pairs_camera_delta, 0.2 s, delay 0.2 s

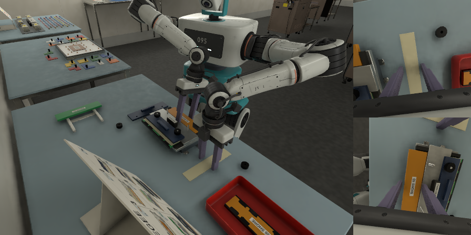R 36 -1 863, -18 87 46, -78 16 -61, 59. L 109 149 710, 1 81 59, 60 47 -65, 52. Base. Camera 1404, 0 -81 -59

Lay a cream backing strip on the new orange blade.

R: position x=+0 y=+0 z=+0 rotation rx=-0.1 ry=+0.0 rz=-0.1 grip=-3 | L: position x=+0 y=+4 z=+3 rotation rx=+0.0 ry=-0.1 rz=+0.0 grip=-19 | base forward=+0 left=+0 turn_left=+0.0
